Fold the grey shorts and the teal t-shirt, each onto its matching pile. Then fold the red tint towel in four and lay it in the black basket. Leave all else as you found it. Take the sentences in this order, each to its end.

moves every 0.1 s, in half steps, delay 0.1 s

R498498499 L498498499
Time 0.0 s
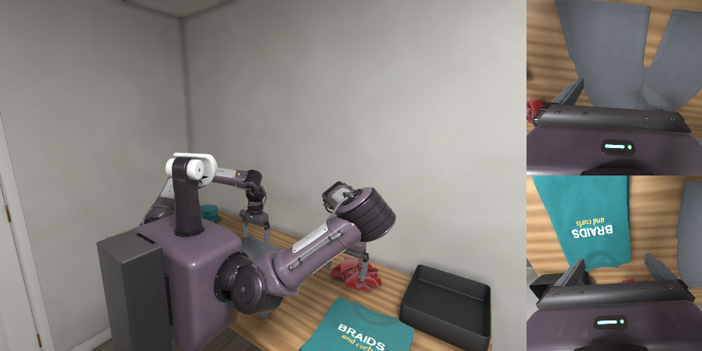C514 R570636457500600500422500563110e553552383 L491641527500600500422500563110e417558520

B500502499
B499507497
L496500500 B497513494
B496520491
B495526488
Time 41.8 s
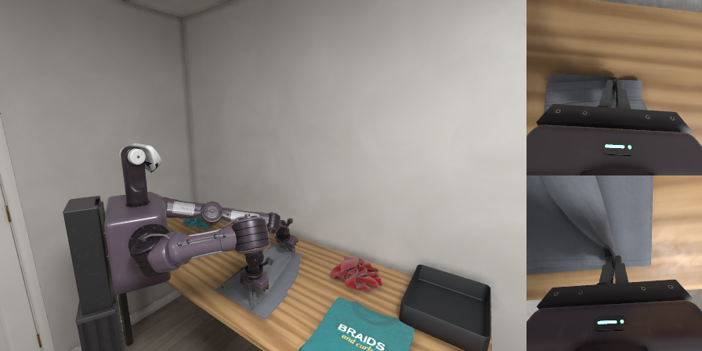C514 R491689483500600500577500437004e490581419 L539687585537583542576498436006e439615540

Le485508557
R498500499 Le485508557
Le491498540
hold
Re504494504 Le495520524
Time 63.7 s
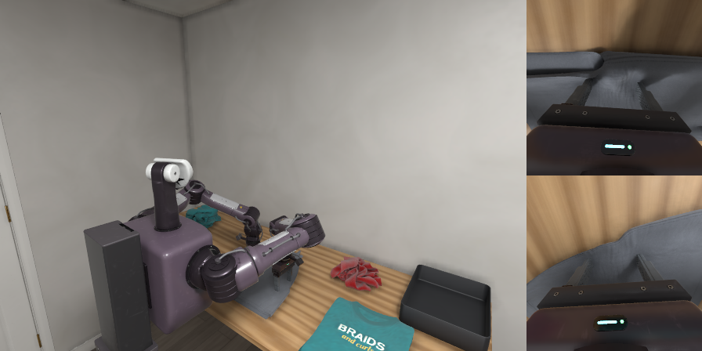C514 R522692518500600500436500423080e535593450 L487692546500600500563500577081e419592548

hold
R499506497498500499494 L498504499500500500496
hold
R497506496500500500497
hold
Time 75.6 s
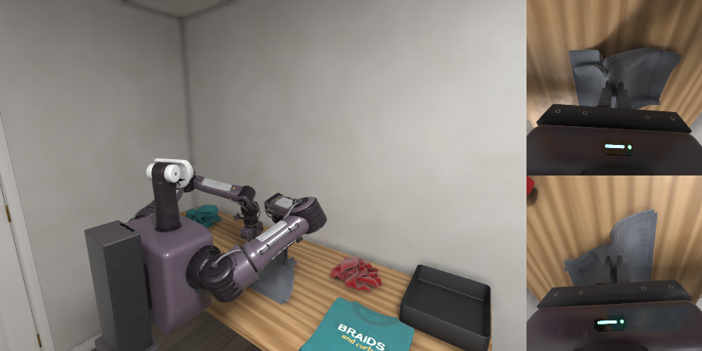C514 R522663518506600508436510424008e533577442 L488663547506600508564490576009e411576545

R500488500 L498488499
R498496499
hold
hold
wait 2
R499496497 L498494499
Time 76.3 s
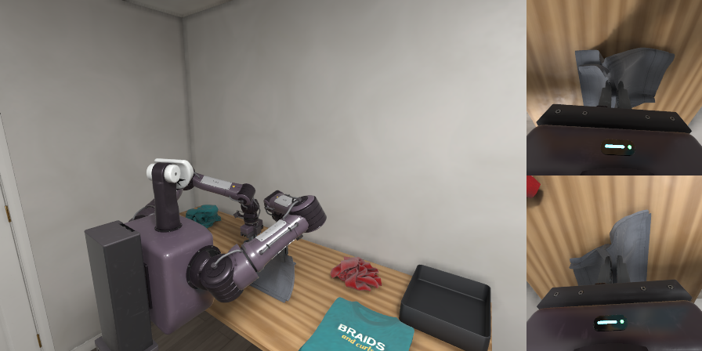C514 R522661518506600508436510424008e532575441 L488661547506600508564490576009e411573544

R499486497e500490504 L497486501e503488499
R499472497e500474504 L496472498e504474500
R499460497e499464506 L496460498e504464500
R499452497e498458504 L496452498e503458499
R499446497e496456503 L498444499e504456497
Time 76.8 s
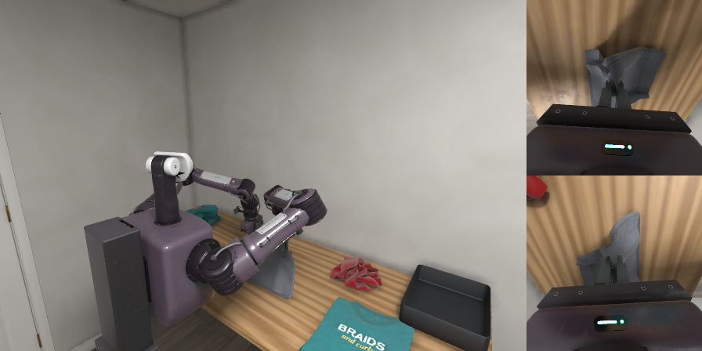C514 R522654518506600508436510424008e532570441 L488654547506600508564490576009e411568544

R499450497e498460504 L498450499e504460497
R498458499e497464505 L498458499e504462500
R498460499e499462506 L498462499e504462500
R499458497e500460504 L498458499e504460500
R499456497e498460504 L496456498e504460500
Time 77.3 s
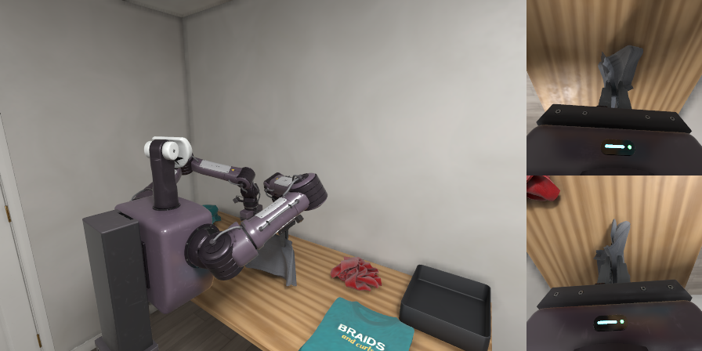C514 R522643518506600508436510424008e532558441 L488643547506600508564490577009e410556544

R499458497e497462505 L496458498e504462500
R499460497e499462506 L496460498e504464500
R498460499e499462506 L498460499e504462500
R498466499e499464506 L498466499e506464501
R499478497e501474507 L496478498e506474501
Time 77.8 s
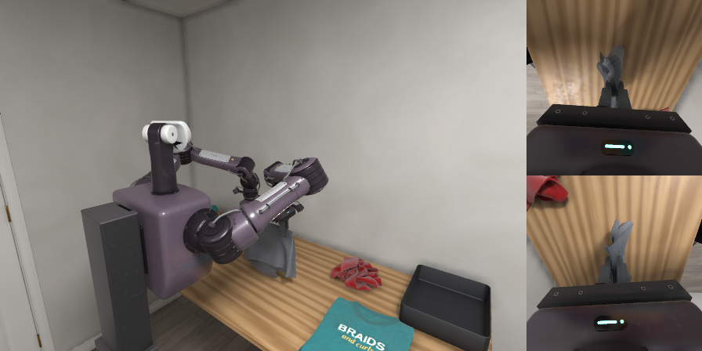C514 R522631518506600508436510424008e532546441 L488631547506600508564490576009e410544544

R497490496 L496490498
hold
hold
L498496499
hold
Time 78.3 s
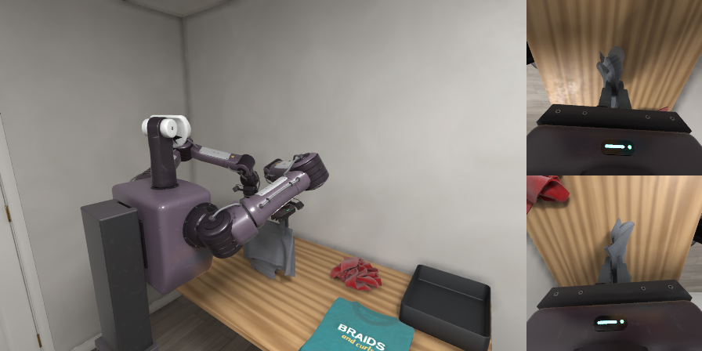C514 R522629518506600508436510424008e532543441 L488629547506600508564490577009e411541544

hold
R505488498504502497500 L505486503506502496500
R511476501510504494500 L514476507510504494500
R517462502514506489500 L524462510513506491500
R523452503517508488500 L531454513517508488500
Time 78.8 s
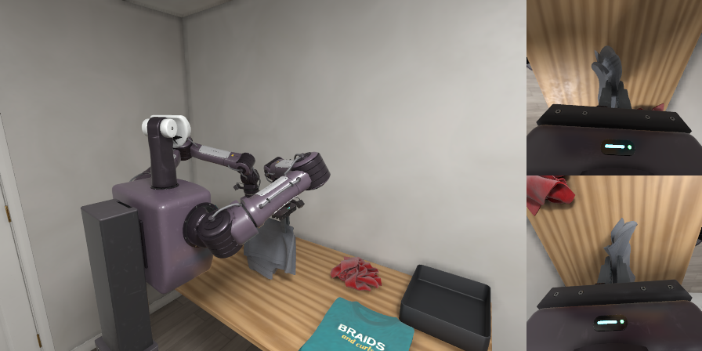C514 R524626519509599512435515425008e533542439 L490626548509599512565485575009e411539543

R527448504517510488500 L533450514520508487500
R526450506518510487500 L533450514520508487500
R526450506518508487500 L534450517518508487500
R524450505518508487500 L532452516517508488500
R518460504514508489500 L525460513516508490500
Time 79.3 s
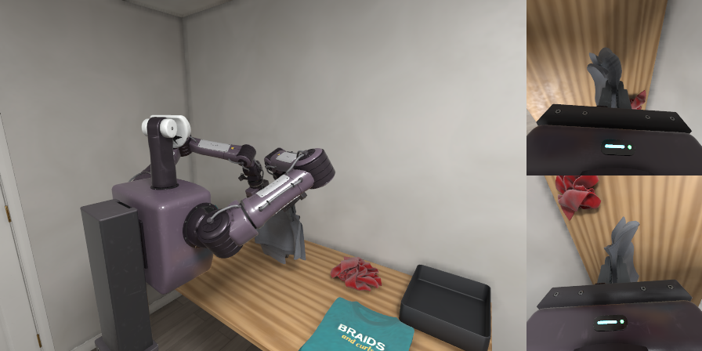C514 R532612521522594527432535435008e534538431 L500612553522594528567465565008e411534539

R513470502511504492500e496490489 L518470509511506492500
R504484500506502496500 L507484504506502496500
hold
R498498499
hold
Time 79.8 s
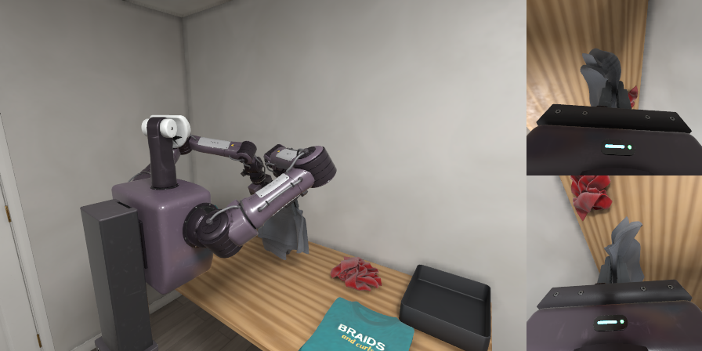C514 R534607521527591533432542440008e534536427 L504607555527590533568458560008e412532537

hold
hold
hold
hold
hold
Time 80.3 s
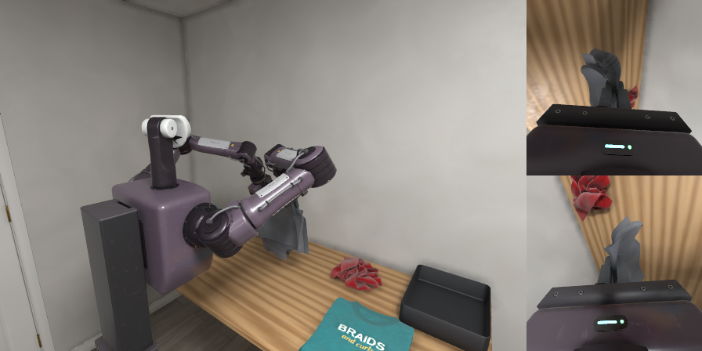C514 R534607521527591533432542440008e534536427 L504607555527590533568458560008e412532537

hold
B500501501
B499506503
B497513506
B495521509
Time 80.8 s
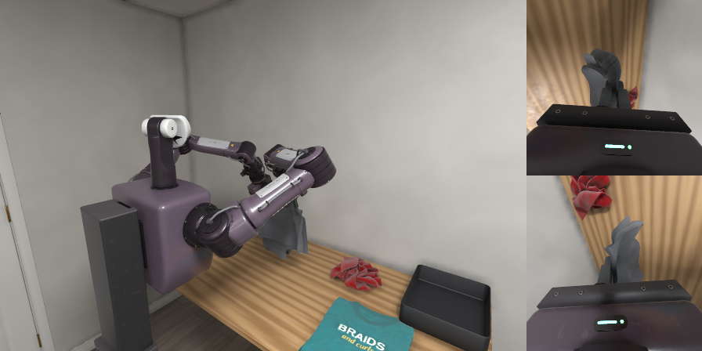C514 R533608523526591533432542440008e533536428 L503607555527590534568458560008e411532538

B494528513
B492534517
B491540520
B489546522
B488550523
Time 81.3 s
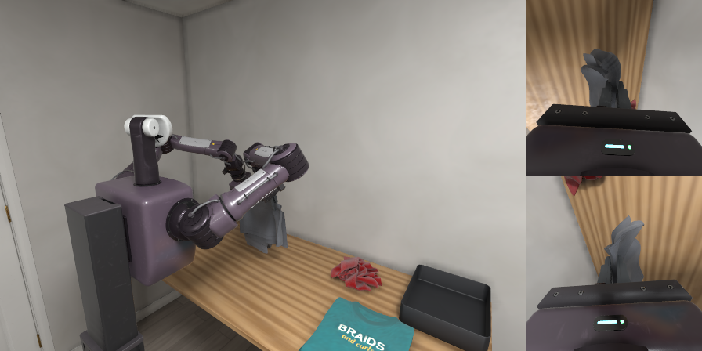C514 R510607538525591534436542435008e518536443 L477607569525590535564458565008e389532545

B487554526
B486558528
B485561529
B485563530
B484565531
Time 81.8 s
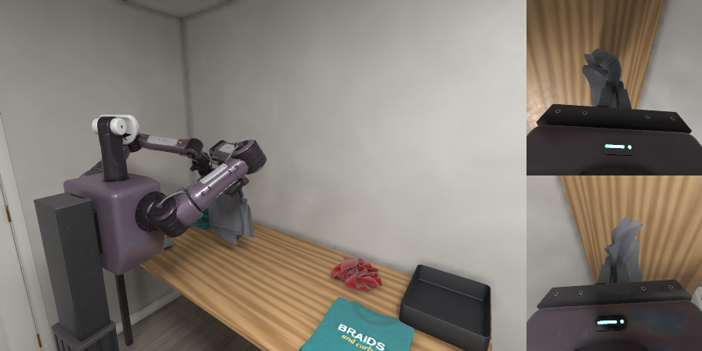C514 R468607561521591537443542429008e487536466 L433607588521590537556458571008e349532554

B484566532
B484565532
B485564531
B485562530
R500498496 B485560528
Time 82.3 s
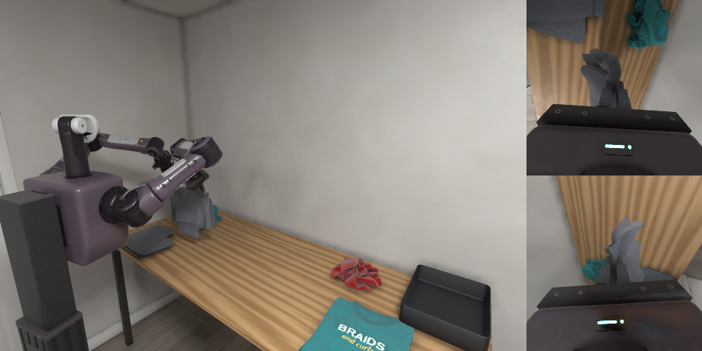C514 R423607580517591539451542423008e449536489 L384607603517590539548458577008e301532561

B486557527
B488553525
B489547523
L503498499500500500500 B490542521
B492537518
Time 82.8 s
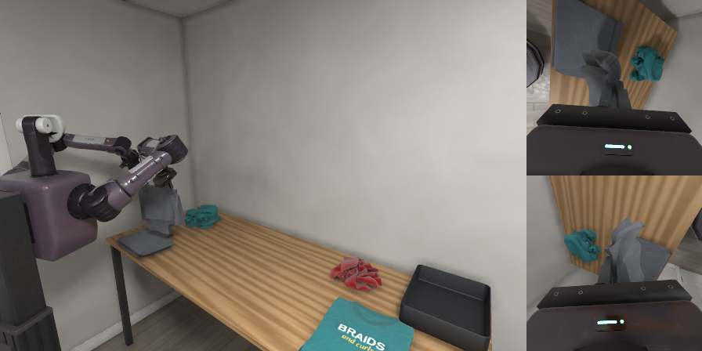C514 R375607593513591540460542418008e414536505 L334607612513590541540458581008e260532561

B493531514
B494524511
B496517508
B498510505
hold
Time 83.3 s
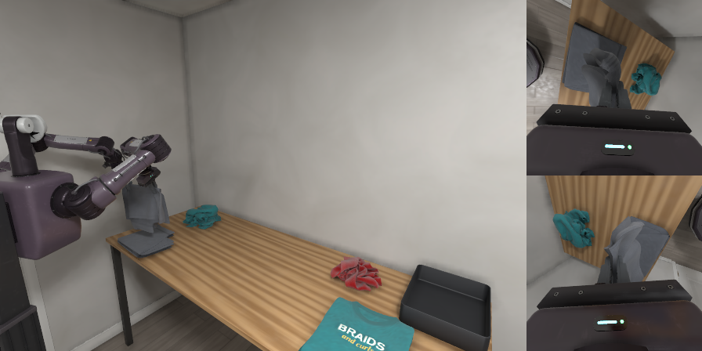C514 R355607597511591541464542417008e396536512 L313607615511590541536458583008e239532560

hold
hold
hold
hold
hold
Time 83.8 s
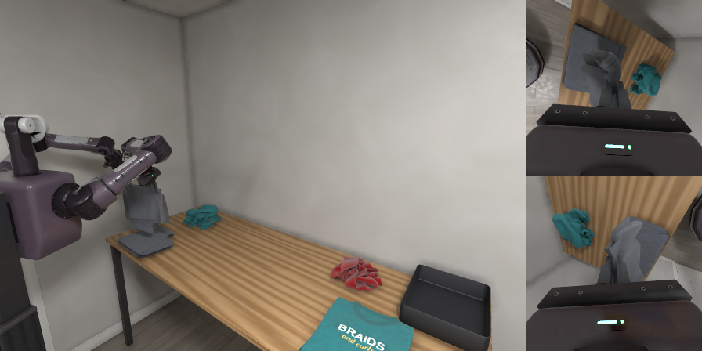C514 R356608598510591541464542417008e395536512 L314607615510590541536458583008e238532560

L495498497
hold
hold
hold
hold
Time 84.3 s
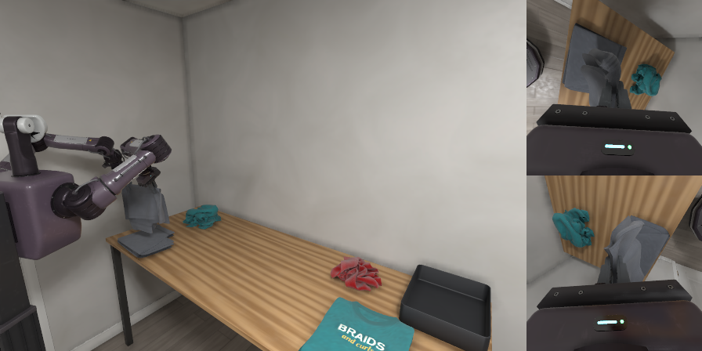C514 R355607598510591541464542417008e395536512 L314607615511590541536458583008e237532560

hold
hold
hold
hold
hold
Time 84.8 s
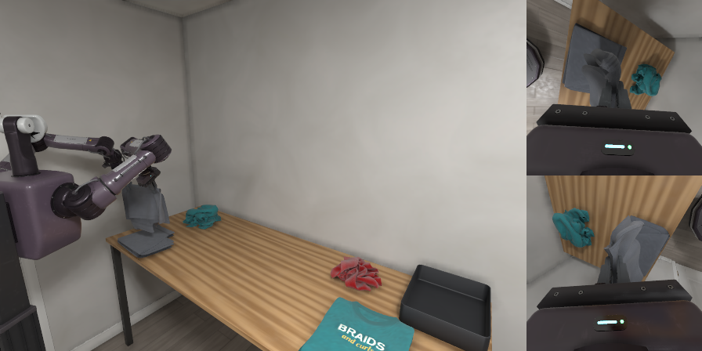C514 R355607598510591541464542417008e395536512 L313607615511590541536458583008e237532560

hold
hold
hold
hold
hold
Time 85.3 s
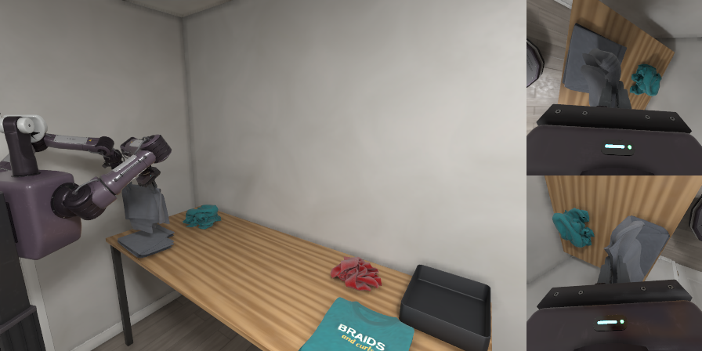C514 R355607598510591541464542417008e395536512 L313607615511590541536458583008e237532560

hold
hold
hold
hold
hold
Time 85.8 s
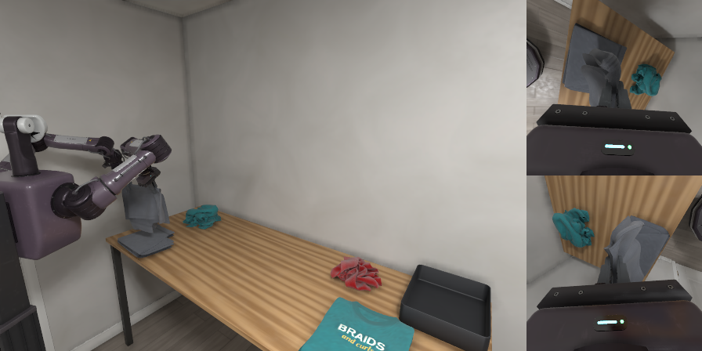C514 R355607598510591541464542417008e395536512 L314607615511590541536458583008e237532560

hold
hold
hold
hold
hold
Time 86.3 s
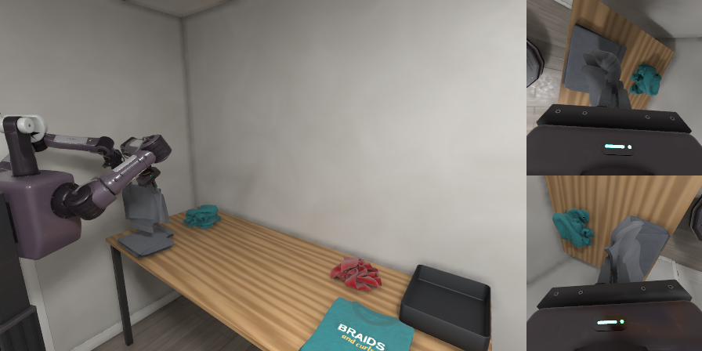C514 R355607598510591541464542417008e395536512 L314607615511590541536458583008e237532560

hold
hold
hold
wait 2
R499500506501504498500 L503498513503504499500
R502500519504508496500 L508500529504508496500
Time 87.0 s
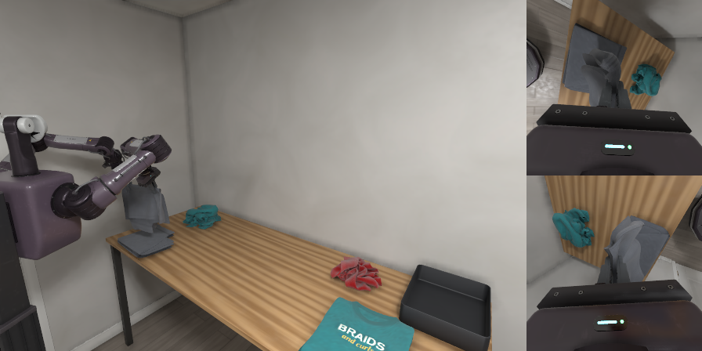C514 R355607598510591541464542417008e395536512 L313607615511590541536458583008e237532560

R503500530508512493500 L510502547506512492500
R501502538509514491500 L512504562509514491500
R499502542509516491500e452488534 L513502567509516491500
R501500543509516491500e444484532 L516500566509516491500
R504498542510516489500e447494534 L518500563509516491500
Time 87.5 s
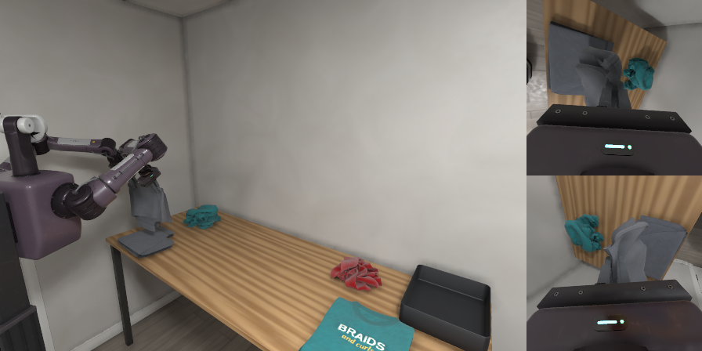C514 R356609607521587544457549424008e387535519 L317609629521587545543451576008e237537563

R507500539510516489500e453504537 L520500559509518491500
R511502537509516491500 L523502556510518489500
R516506535509516491500 L527504554510516489500
R523508534509512491500 L532506547509512491500
R529510532509508491500 L537510543511508492500
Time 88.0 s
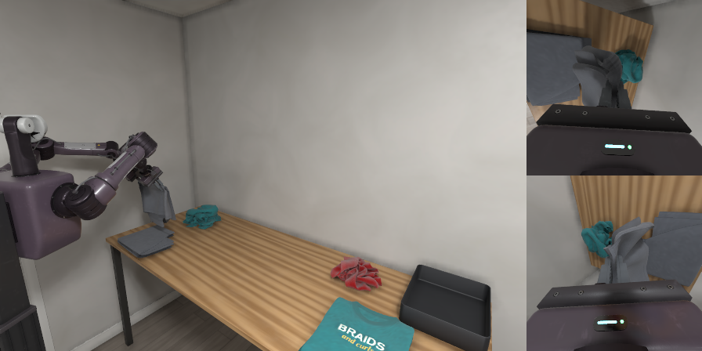C514 R358610619536581547451559436008e375535527 L323610647536581547549441564008e239544567

R533518532511504492500 L538518539511504492500
R535526533511502492500 L537524538511502492500
R535532538511500492500 L535532538511500492500
R536538540509500491500e500548527 L532538538509498491500
R538540541509500491500e504556527 L532540538509500491500
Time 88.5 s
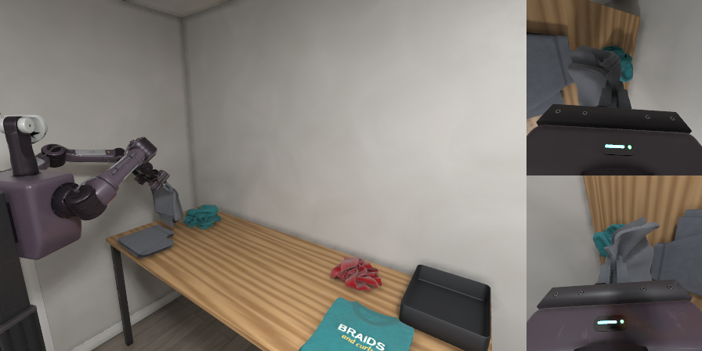C514 R367616630543574552453568443008e372542532 L333616659543574552548433557008e249554570

R536540540510500494500e506558523 L531538536511500492500
R530530530507500495500e502550519 L527528527510500494500
R520518519507500495500e496532513 L518516518
R508506506 L506504505504500497500
hold
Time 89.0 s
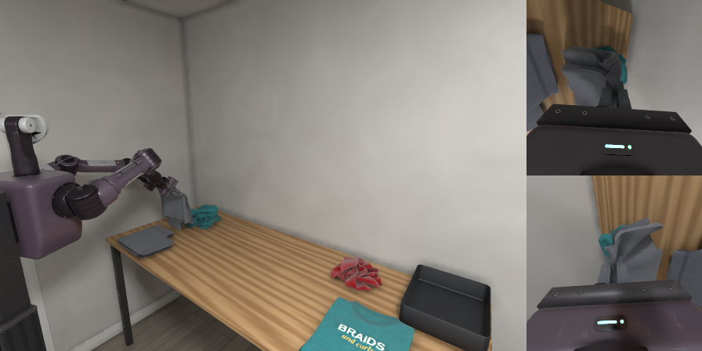C514 R376626640547568556457574448008e374553537 L342626669547568556544427552008e260566570

hold
hold
hold
hold
L496500494
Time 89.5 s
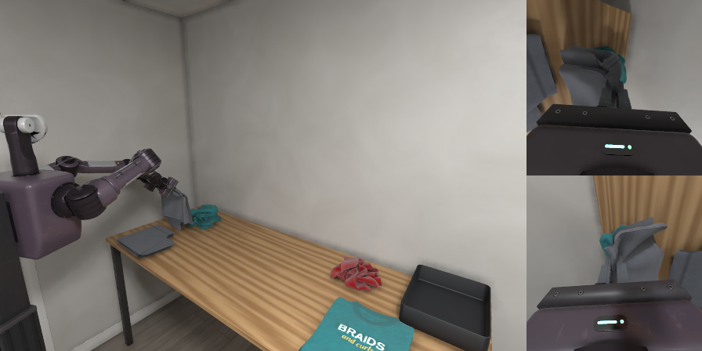C514 R376626640548567557457574449008e374553537 L342626669547567557543426551008e261567570

hold
hold
hold
hold
hold
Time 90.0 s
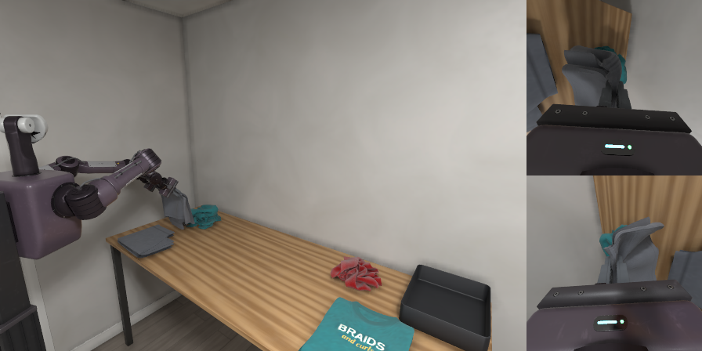C514 R376626640548567557457574449008e374553537 L342627669547567557543426551008e260567570

hold
hold
hold
hold
hold
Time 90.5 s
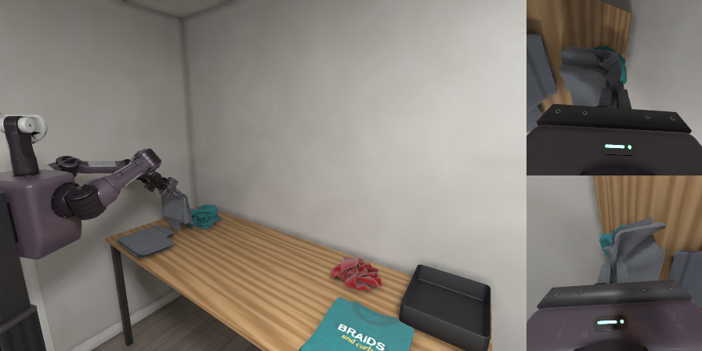C514 R376627640548567557457574449008e374553537 L342627669547567557543426551008e260567570

hold
hold
hold
hold
hold
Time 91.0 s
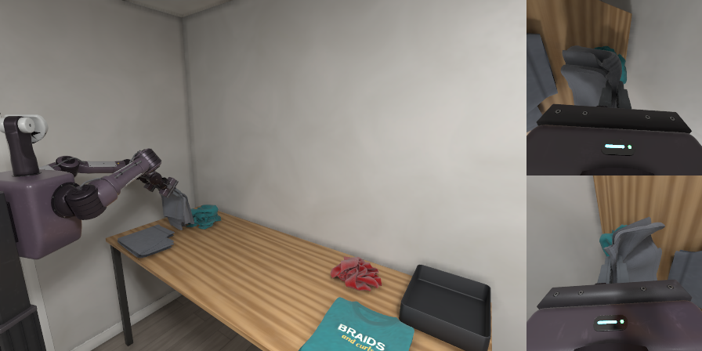C514 R376627640548567557457574449008e374553537 L342627669547567557543426551008e260567570

hold
R496504494 L493504492
R492512489 L488512487
R487522485 L484520483
R485528481 L481526479501498498500
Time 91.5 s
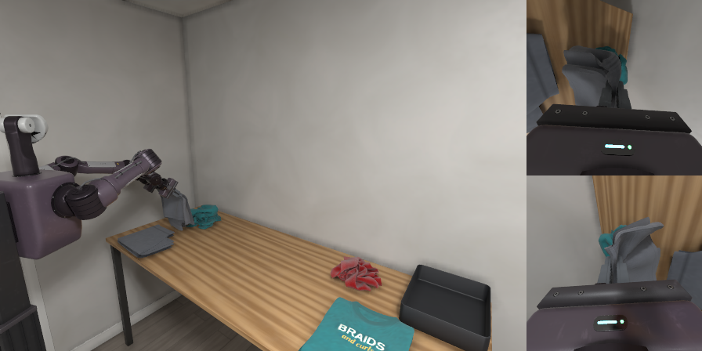C514 R376628640548567557457574449008e374554537 L341628668547567557543426551008e259567571

R484532479 L481530479
R484530479 L481530479e483506503
R484530479 L482530478
R485530477 L482528478
R484530479 L482530478
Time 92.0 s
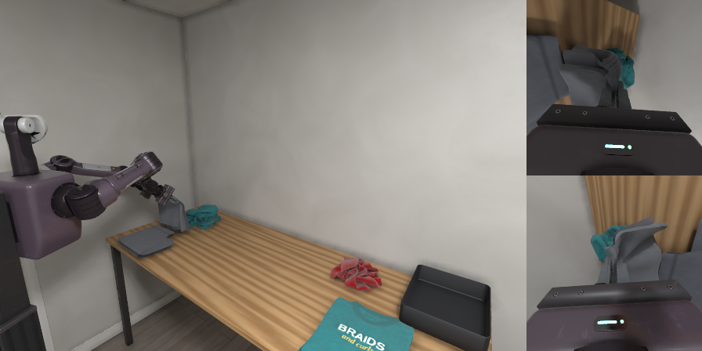C514 R371637635548567557457574449008e375557538 L336637663547567558542426552008e251567572

R484532479e489514508 L479532479
R482530478 L480532477e477528506
R480526477 L480526477
R481522475 L479520476
R480516472 L479516474
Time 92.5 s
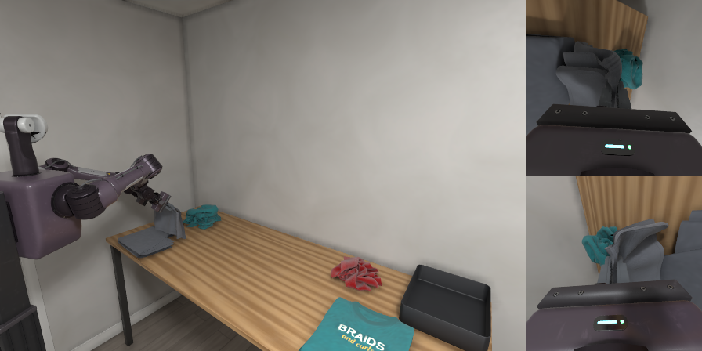C514 R367646629548567557457574449008e374560539 L332646658547567557542426552008e243570574

R479512470 L479512471
R476512468 L475510470
R473510469 L473508469
R473508469 L473508469
R474506467 L473508469
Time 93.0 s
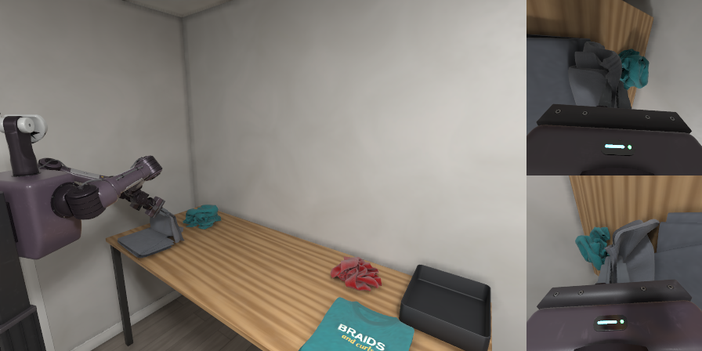C514 R360650622548567557457574449008e373562540 L325650650547567558542426552008e234570574

R476508468 L473508469e477496497
R480506472e489502504 L478504473
R486504479 L485502481
L492502489
R500500496 L498500495
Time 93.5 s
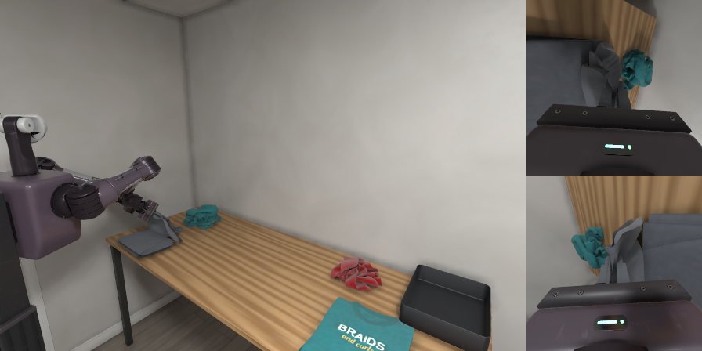C514 R354652615547567557457574449008e371562541 L320652643547567558542425552008e227568573

hold
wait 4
R502498496
hold
hold
hold
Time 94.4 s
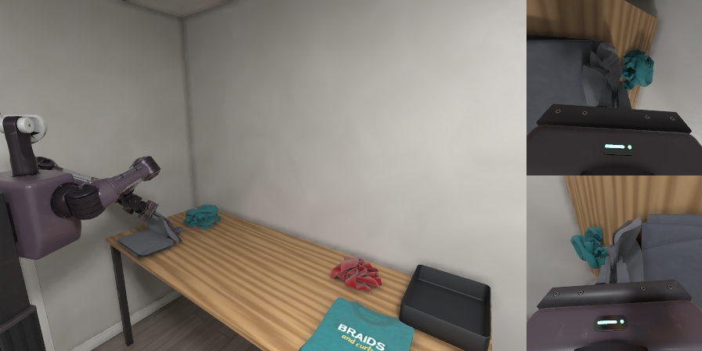C514 R354653614548567557457574449008e371562541 L319652643547567557542426552008e227568573

R497502492 L495502493
R492508485 L490508488
R486514479 L484514483
R483518476 L482518478e483518498
R481520475 L480520477e476532499
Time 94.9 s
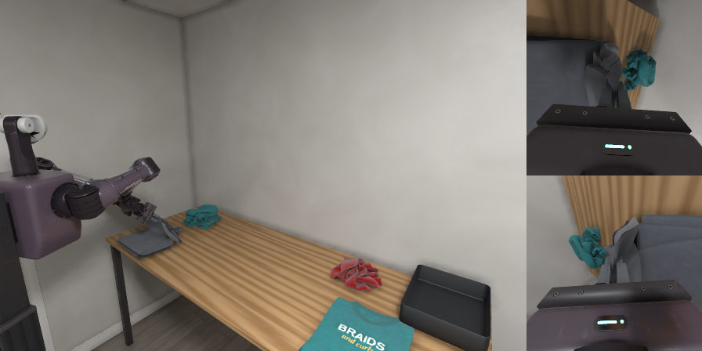C514 R352655611547567557457574449008e370563541 L317655640547567557543426552008e225569573

R481520475 L480520477e479526498
R481520475 L480520477
R484522474 L483522476
R483520476 L482520478
R484522474 L483520476
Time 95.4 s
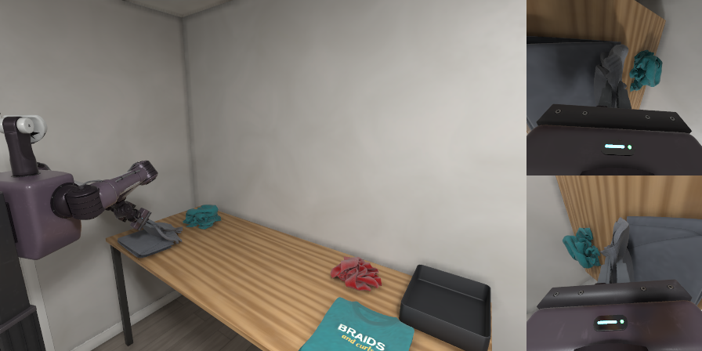C514 R347661605548567557457574449008e367568543 L312662634547567557542426552008e218573572

R484522474 L482520478
R483522476 L482522478e478528496
R483524476 L482524478500502500500
R485524477 L481524479
R485524477 L482522478
